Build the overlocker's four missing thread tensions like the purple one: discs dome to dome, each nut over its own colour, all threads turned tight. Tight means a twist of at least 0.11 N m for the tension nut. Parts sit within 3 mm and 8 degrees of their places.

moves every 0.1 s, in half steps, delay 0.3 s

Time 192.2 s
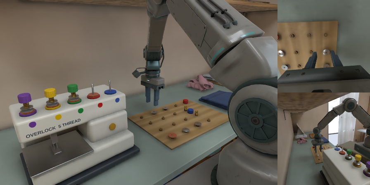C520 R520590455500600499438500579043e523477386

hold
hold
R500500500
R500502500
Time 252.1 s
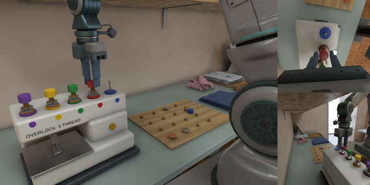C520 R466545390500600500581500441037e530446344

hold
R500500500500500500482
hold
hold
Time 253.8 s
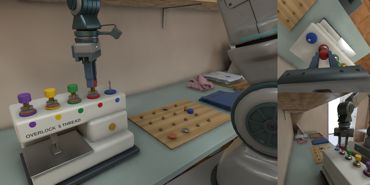C520 R466545390500600500487500401027e528446341

R500500500498616499500
R500500500500616500500
R500500500500616500500
R500500500500616500500
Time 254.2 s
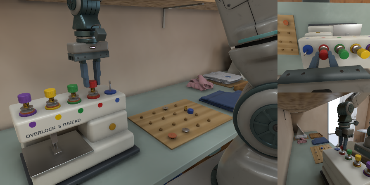C520 R466545390500600500414500450027e525446338

R500500500500616500500
R500500500500616500500e484502482
R500500500500614500500
R500500500498614499500
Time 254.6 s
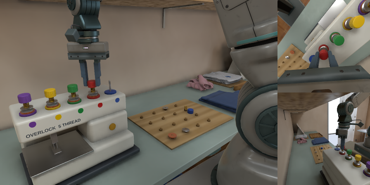C520 R466545390500600500402500518027e524446337

R500500500498616499500
R500500500498616499500
R500500500498616499500
R500502500498616499500
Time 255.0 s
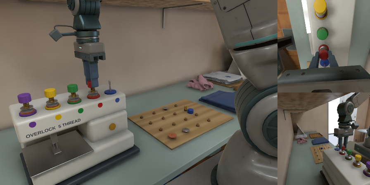C520 R466545390500600500444500583027e521446333

R500500500498592499500
R500500500498550499500
hold
hold
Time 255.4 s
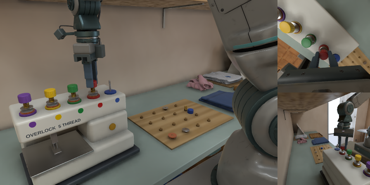C520 R467545390500600500531500595027e518447330

hold
R500500500500498500510
R500500500500500500509
hold
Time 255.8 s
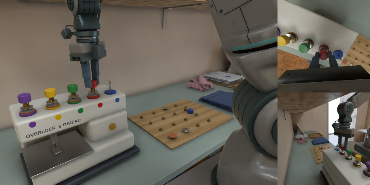C520 R467545390500600500542500591027e517447330

hold
R500500500499476502500
R500500500499432502500
R502500501500398500500
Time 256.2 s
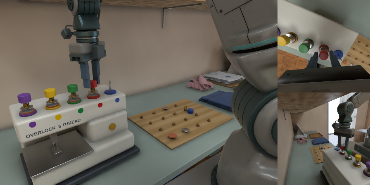C520 R466545390500600500542500591036e517447330

R502500501500386500500
R500500500500384500500
R500500500502384501500
R500500500502384501500
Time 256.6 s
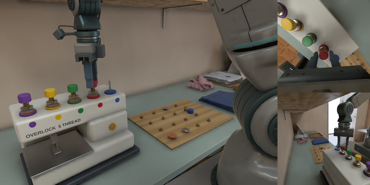C520 R467545390500600500495500600036e519447331

R500500500500384500500
R500500500500384500500
R500500500500384500500
R501500498500384500500
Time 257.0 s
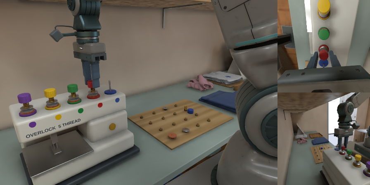C520 R466545390500600500424500565036e522446334

R500498500500384500500
R500500500500386500500
R500500500500386500500
R500500500500384500500
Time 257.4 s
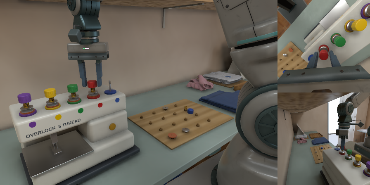C520 R466545390500600500402500480036e525446338

R500498500499384502500
R502500501499384502500
R502500501502384501500
R500500500502384501500
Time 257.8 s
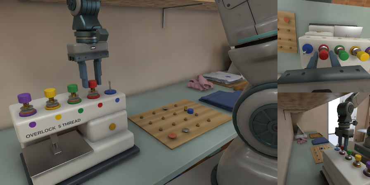C520 R466545390500600500446500416036e527446340

R498500499500384500500
R500500500500384500500
R500500500500384500500
R502500501502384501500e506500505
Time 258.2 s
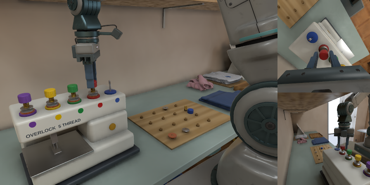C520 R466545390500600500514500401036e528446342

R502500501502384501500
R500500500500408500500
R500500500500452500500
R500500500
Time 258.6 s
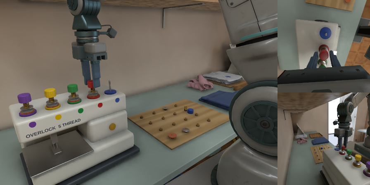C520 R466545390500600500581500442036e530446344

hold
R500498500500500500482
R500500500
hold
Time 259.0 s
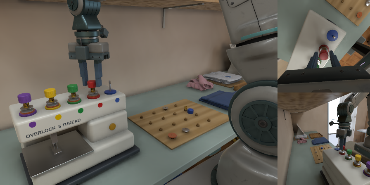C520 R466545390500600500595500470036e531446345

hold
R500500500500524500500
R500500500500568500500
R500500500500600500500
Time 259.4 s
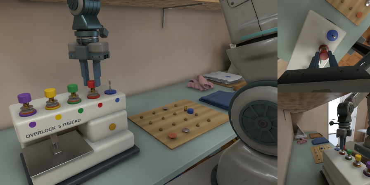C520 R466545390500600500595500470027e531446345

R500500500498612499500
R500500500498614499500
R500500500498616499500
R500500500498616499500
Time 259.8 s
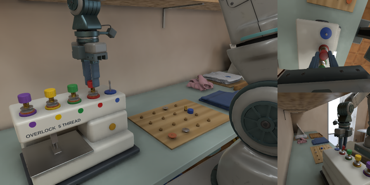C520 R466545390500600500563500422027e529446343

R500500500498614499500
R500500500498614499500
R500500500497614501500
R500502500497616501500
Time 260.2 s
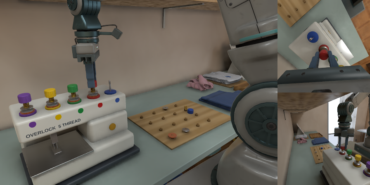C520 R467545390500600501488501401027e528446341

R500502500497614501500
R500502500497614501500
R499502502497614501500
R499502502497616501500
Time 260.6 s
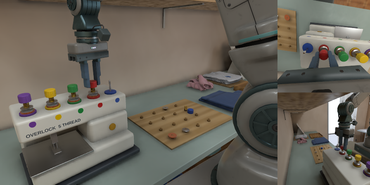C520 R467545390500600501427501432027e526446339

R499502502498616499500
R499502502500614500500
R499502502500614500500
R500502500500614500500e484502482
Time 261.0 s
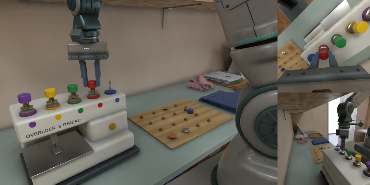C520 R466545390500600500401500515027e524446337

R500502500500616500500
R500502500498614499500
R502502501498614499500
R502502501498600499500
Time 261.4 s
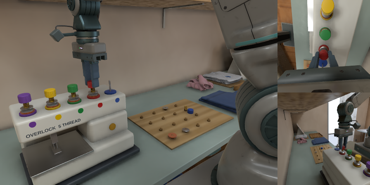C520 R466545390500600500433500575027e522446335

R502502501498574499500
R500502500498552499500
R500502500498544499500
R500502500498542499500
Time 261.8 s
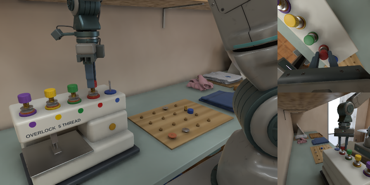C520 R466545390500600500500500600027e519447331

R500502500498542499500
R500502500498534499500
hold
R500502500499506502500
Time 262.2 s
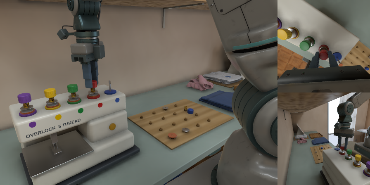C520 R466545390500600500531500595027e518447330

hold
hold
R500502500498500499513
hold
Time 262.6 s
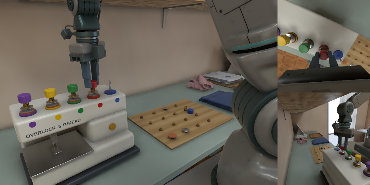C520 R466545390500600500542500591027e517447330

hold
hold
R502496501
R500484500
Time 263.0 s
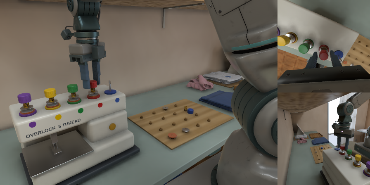C520 R466545390500600500542500591040e517448330

R503470499500498500500
R517456497500490500500
R536452494500480500507
R566460491500470500500
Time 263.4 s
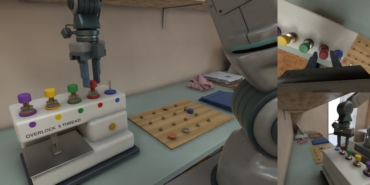C520 R466542390500600500542500591040e518447329

R592480487500464500500
R605510491500462500500
R604536499500460500500
R594562510500462500500
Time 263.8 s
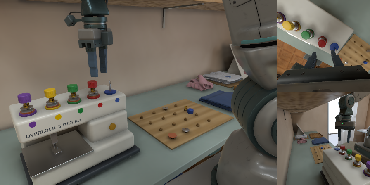C520 R476535389500600500528500596047e527443328

R586576518500464500500
R580584522500464500500
R575588524501464498500
R572590525501466498500
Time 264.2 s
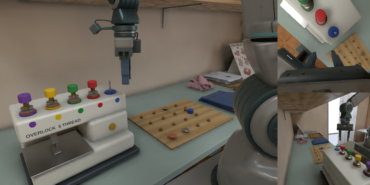C520 R498546390500600500498500600047e539440328

R570590526502466501500
R569590527502466501500
R568592529500466500500
R567592531500464500500
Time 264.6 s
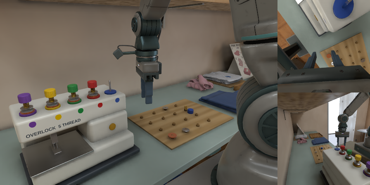C520 R511561394500600500477501597047e535442333

R565590532500464500500
R559580529502468501500
R548568524502474501500
R534548518502482501500
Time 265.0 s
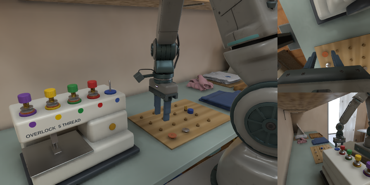C520 R526582400500600499451501587047e529449353

R523532513501486498500
R510516507
hold
hold
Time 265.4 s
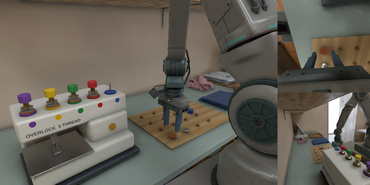C520 R534592404500600500440500580047e531454364

hold
R500522500
R501544498
R501544498
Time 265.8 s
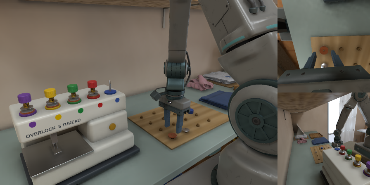C520 R534594404500600500438500579047e531456366

R500526500
R500510500
R500504500
hold
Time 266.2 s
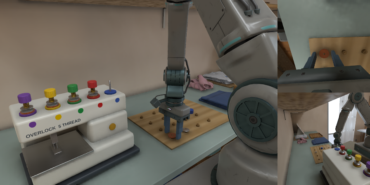C520 R535601404501600500438501579047e531460372

R500500500500500500477
hold
hold
hold
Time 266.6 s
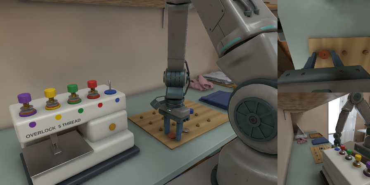C520 R534602404500600500438500579047e531461373

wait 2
R500490500
R500478500
R494456499
R485438500
R466418498
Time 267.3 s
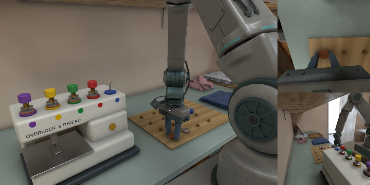C520 R534600404500600500438500579032e531459371

R451404497
R440398497
R435400497
R431402497
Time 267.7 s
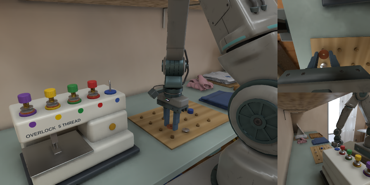C520 R530587404500600500438500579032e529451357

R428402498
R431402497
R431404497499500502500
R431404497
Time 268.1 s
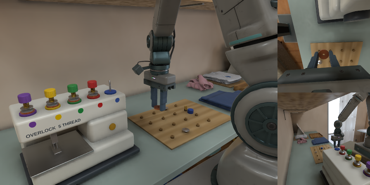C520 R518569404501600500438500579032e531446345

R427406497
R421412494
R416422492
R415444487
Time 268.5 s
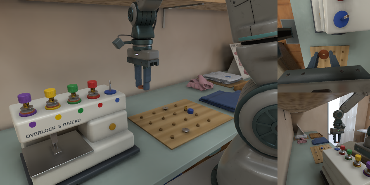C520 R504549403500600500438500579032e535442336

R422466484
R440484488
R459492492
R480496495
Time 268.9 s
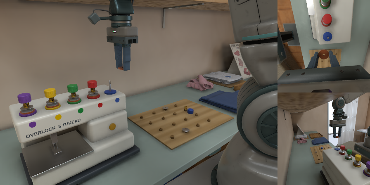C520 R488534402500600500439500579032e533442333

hold
hold
hold
hold
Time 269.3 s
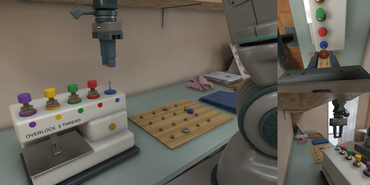C520 R479531400500600500439500579032e529443333

R499530502
R499560502
R499566502
R500548500
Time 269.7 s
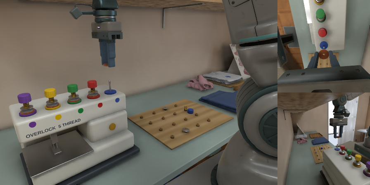C520 R479531400500600500439500579032e530443333

R503530499500500500500
R500524500
R499514502
hold
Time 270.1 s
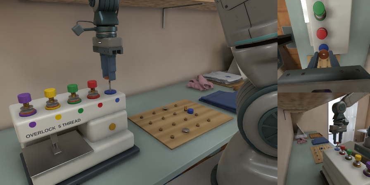C520 R479543400500600500438500579032e526445336

hold
hold
hold
R500526500
R502548501
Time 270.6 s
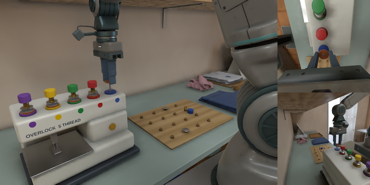C520 R479545400500600500438500579032e524446336

R501548503
R499526502
hold
hold
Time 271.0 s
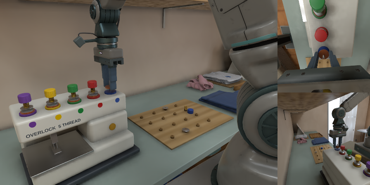C520 R479552400500600500438501579032e522447338

R500502500500500500511
hold
R500502500
hold
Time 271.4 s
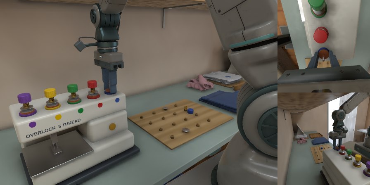C520 R479553400500600500438500579035e521447339

R500498500
R500484500
R500466500
R500442500
R507428503
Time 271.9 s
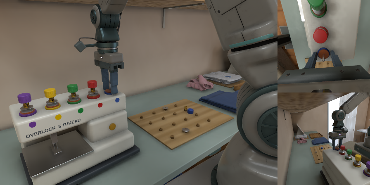C520 R479552400500600500438500579043e522447338

R539434516
R576456526
R598498532
R601538529
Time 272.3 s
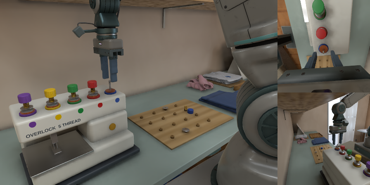C520 R480541400500600500438500579043e525445336

R596566522
R591578518
R585582515
R584584514
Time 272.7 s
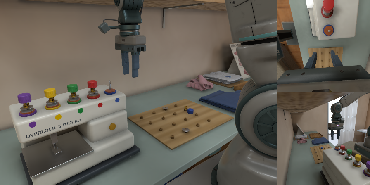C520 R498543406500600500439500579043e533443336

R584586514
R585584515
R584584514
R584584514
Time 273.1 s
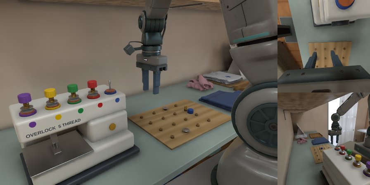C520 R516559409500600499438500579043e533444342

R583584516
R583582516
R575574515
R563562511
